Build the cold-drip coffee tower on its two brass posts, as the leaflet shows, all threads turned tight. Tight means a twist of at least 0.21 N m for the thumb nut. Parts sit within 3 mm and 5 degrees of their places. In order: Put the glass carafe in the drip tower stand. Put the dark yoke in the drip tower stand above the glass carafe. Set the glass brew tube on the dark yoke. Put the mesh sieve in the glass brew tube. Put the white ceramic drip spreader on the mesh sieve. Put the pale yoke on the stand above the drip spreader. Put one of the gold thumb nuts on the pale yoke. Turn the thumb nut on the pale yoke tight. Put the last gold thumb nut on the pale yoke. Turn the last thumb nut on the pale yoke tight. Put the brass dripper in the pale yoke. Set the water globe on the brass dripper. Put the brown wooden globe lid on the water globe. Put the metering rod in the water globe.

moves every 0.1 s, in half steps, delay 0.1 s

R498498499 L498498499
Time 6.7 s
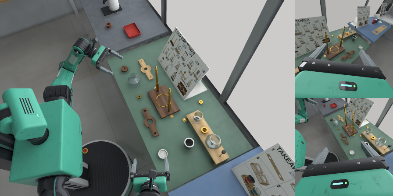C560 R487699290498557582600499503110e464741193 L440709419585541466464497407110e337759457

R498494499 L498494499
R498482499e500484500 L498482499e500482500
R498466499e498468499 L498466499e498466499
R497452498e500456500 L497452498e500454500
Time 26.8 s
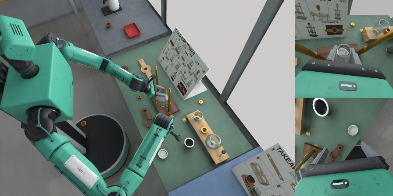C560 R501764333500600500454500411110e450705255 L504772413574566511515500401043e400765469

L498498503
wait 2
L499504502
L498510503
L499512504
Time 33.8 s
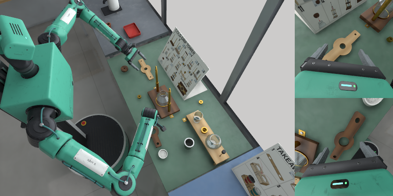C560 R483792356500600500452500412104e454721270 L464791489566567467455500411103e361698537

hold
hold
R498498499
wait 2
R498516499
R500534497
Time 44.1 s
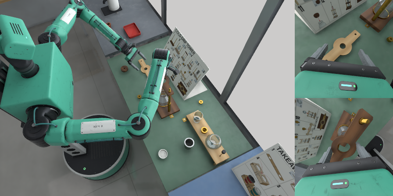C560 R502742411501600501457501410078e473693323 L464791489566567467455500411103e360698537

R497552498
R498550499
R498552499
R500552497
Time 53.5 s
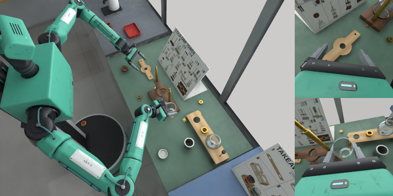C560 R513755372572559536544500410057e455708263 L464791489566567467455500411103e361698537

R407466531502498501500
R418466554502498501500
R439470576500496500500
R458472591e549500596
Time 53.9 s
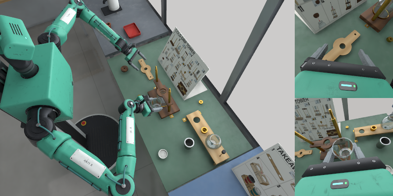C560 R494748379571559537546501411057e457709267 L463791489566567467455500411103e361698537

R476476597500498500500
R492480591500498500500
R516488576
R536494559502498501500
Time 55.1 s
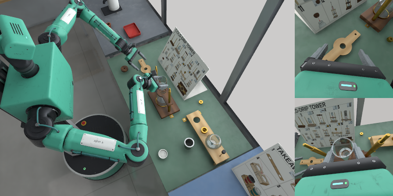C560 R505746413570560539548501412057e469709299 L464791489566567467455500411103e360698537

R497508498
hold
hold
hold
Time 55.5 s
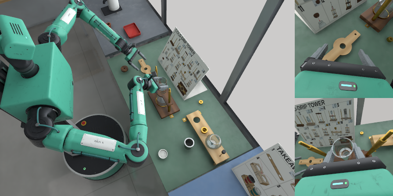C560 R505748413570560539548501412057e469710299 L464791489566567467455500411103e360698537

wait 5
R501504496500500497500
R505510494498500496500
R504514495
R500514497
R498516499
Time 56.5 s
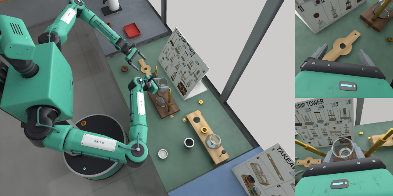C560 R506750412571559539548500412057e468711299 L464791489566567467455500411103e360698537

R498518499
R498518496
R498518496
R500518497
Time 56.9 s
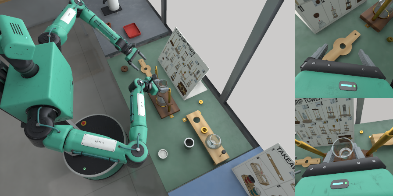C560 R506755412571559539548500412057e468714299 L464791489566567467455500411103e360698537

R498518499
R498516499
R497514498
R497508498
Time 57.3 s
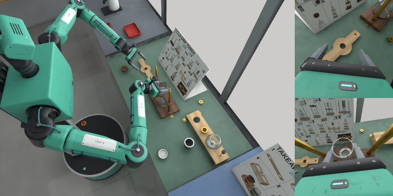C560 R506759412571559539548500412057e467716299 L464791489566567467455500411103e360698537

hold
hold
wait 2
R500500497500500500519
hold
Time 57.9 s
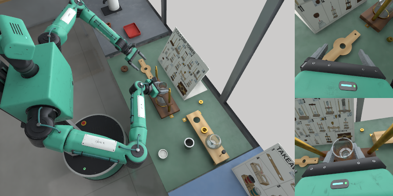C560 R506760412571559539548500412057e467717299 L464791489566567467455500411103e360698537

hold
hold
R488494493
R470488483
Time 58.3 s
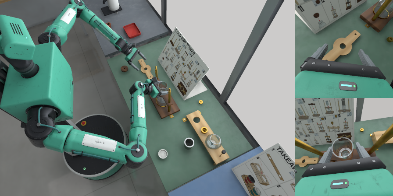C560 R506760412571559539548500412076e467717299 L464791489566567467455500411103e360698537

R451482469
R439480455
R445486437500502500500
R466500418500504500500
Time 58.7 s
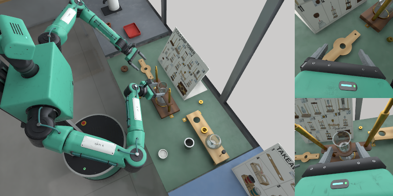C560 R497757406571559539548500412076e466716294 L464791489566567467455500411103e360698537

R486512405500506500500
R497518396499508502500
R504522394499510502500
R508522394499510502500
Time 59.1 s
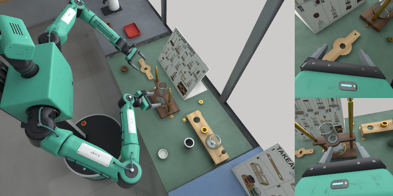C560 R493759388572559536545499410076e460716277 L464791489566567467455500411103e361698537

R514522396500508500500
R527522400500508500500
R539522404499510502506
R549522410499510502500
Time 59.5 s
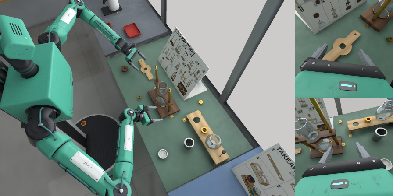C560 R496764366574560531539499408076e450714259 L463791489566567467455500411103e361698537

R560522415500508500500
R569522424500508500500
R575520429499508502500
R580520432499508502500
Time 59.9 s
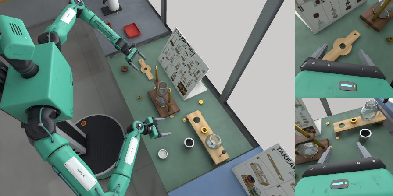C560 R508769348576560526533499405082e443710249 L463791489566567467455500411103e361698537

R578518438500508500500e501486496
R573516442500508500500
R560512452500506500500
R542510467500504500500
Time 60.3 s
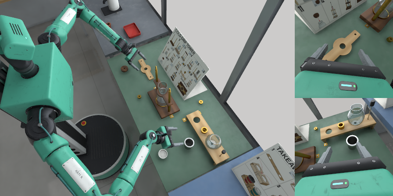C560 R525773334576561521527499404082e442708247 L464791489566568467455500411103e361698537

R521504481
R509500492
hold
hold
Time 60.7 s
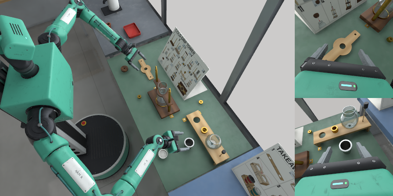C560 R531775329577561520525499403082e442707247 L464791489566567467455500411103e361698537

R498498499
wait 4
R497498500
hold
hold
hold
R510510503
R522522504500502500500
R528530503
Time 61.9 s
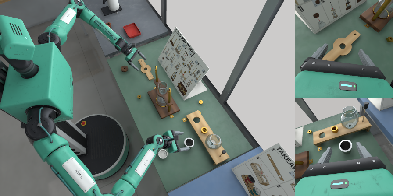C560 R532776330577561520525499403082e443708248 L463791489566567467455500411103e361698537

R526532505
R522530504
R515528503
R509522502
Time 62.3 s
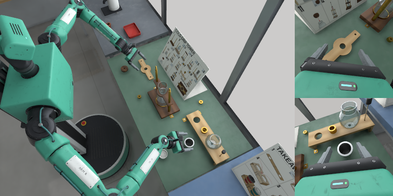C560 R538783331577561519525499403082e446712252 L464791489566568467455500411103e361698537

R504520501
R503510500
hold
hold
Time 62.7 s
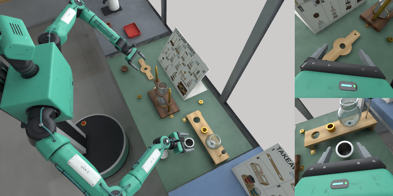C560 R540787331577561519524499403082e447714254 L464791489566568467455500411103e360698537

R498498499498500499465
R498498499
R497498500500500500500
hold
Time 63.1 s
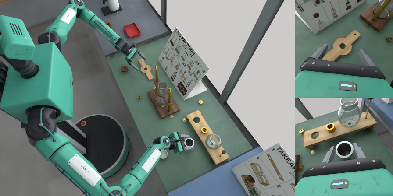C560 R540787331577561518524498403057e447714255 L464791489566567467455500411103e360698537

R498496499
R498486499
R498474499
R498462499
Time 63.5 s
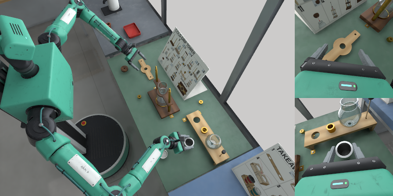C560 R540786331577561519525499403056e447714254 L464791489566568467455500411103e360698537

R500458497
R498460499
R498466499
R498478499
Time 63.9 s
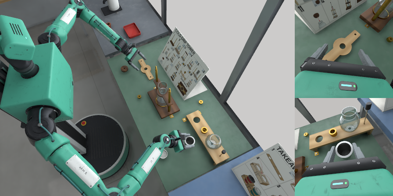C560 R540778331577561519524499403056e447709252 L464791489566567467455500411103e360698537

hold
hold
hold
hold
R488486513
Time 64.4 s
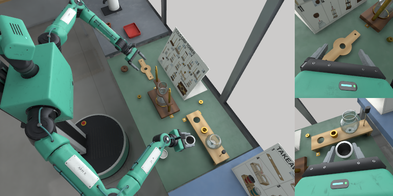C560 R540776331577561519524499403056e446708252 L464791489566568467455500411103e360698537

R474472528500498500500
R462454544500494500500
R455446554500494500500
R451438563500494500500
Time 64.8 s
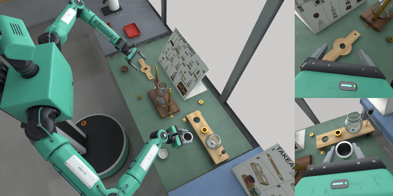C560 R535771337576561520526499404056e447707252 L464791489566567467455500411103e360698537

R446434570500492500500
R443432570500492500500
R442434572500492500500
R442438572500494500500e529480531
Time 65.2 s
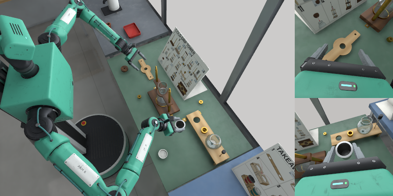C560 R525758351575561524531499405056e450703254 L464791489566567467455500411103e361698537

R442440572500494500500
R441442573500492500500
R441446573500492500500
R440448575500492500500
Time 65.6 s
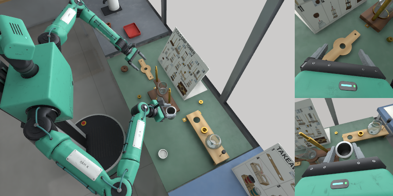C560 R513745367574561528536499407056e456699262 L464791489566567467455500411103e361698537

R439450576500492500500
R435454578500492500500
R435456578500492500500
R439458579500492500500
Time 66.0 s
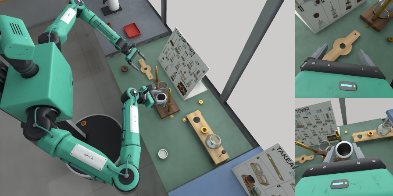C560 R500735384572562532541498409056e464697274 L464791489566567467455500411103e361698537

R447460578500492500500
R475468574500492500500
R510478567
R540490550
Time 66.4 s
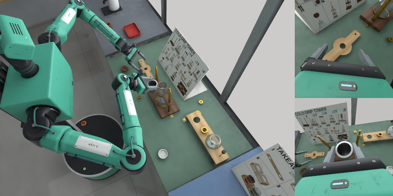C560 R490727401570562535546498411056e470694291 L463791489566567467455500411103e361698537

R552498534
R552504524501498498500
R546508519
R530512510
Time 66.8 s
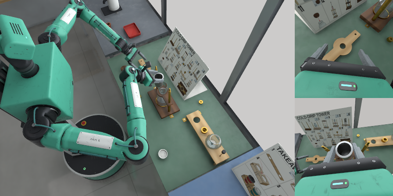C560 R500726410570562536547498412056e472693298 L464791489566568467455500411103e361698537

R515516503
R503516500
R498514499
hold
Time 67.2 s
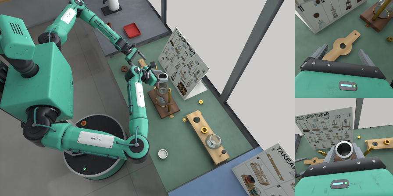C560 R505730412570562537548498412056e472695300 L464791489566567467455500411103e360698537

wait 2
R498498496
hold
R498498493
hold
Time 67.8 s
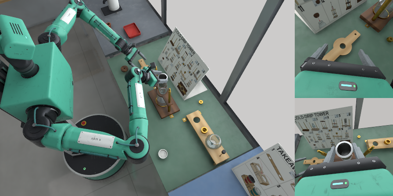C560 R505731412570562537548498412056e472696300 L464791489566567467455500411103e360698537

hold
hold
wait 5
R498504499
R497510500
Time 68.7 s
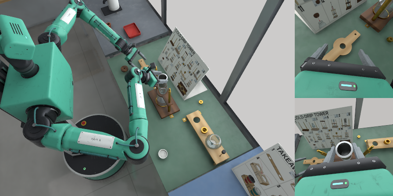C560 R505731411570562537548498412056e471696299 L464791489566567467455500411103e360698537

R497516500
R497520498
R497528498
R498538499
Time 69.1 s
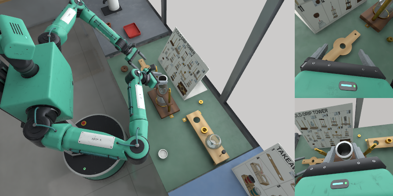C560 R504736412570562536548498412056e471698300 L464791489566567467455500411103e360698537

R498544499
R500542497
R498534496
R497526498
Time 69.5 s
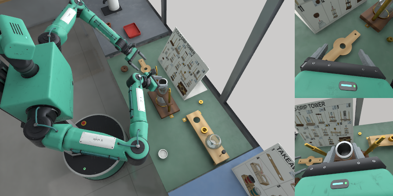C560 R504745412570562536548498412056e470703300 L464791489566567467455500411103e360698537

R497518498
R497514498
R500508497
hold
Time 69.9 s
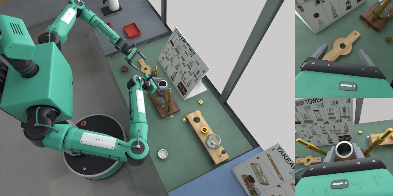C560 R504749412570562536548498412056e470706300 L464791489566567467455500411103e360698537

hold
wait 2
R498498499500500500520
hold
hold
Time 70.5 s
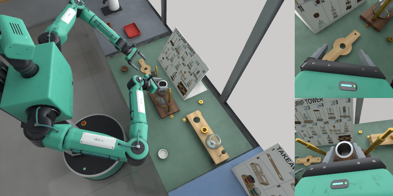C560 R504749412570562537548498412071e470706300 L464791489566567467455500411103e360698537

R498498496
R487494490e501494496
R470488480e500492487
R449484468e496496475
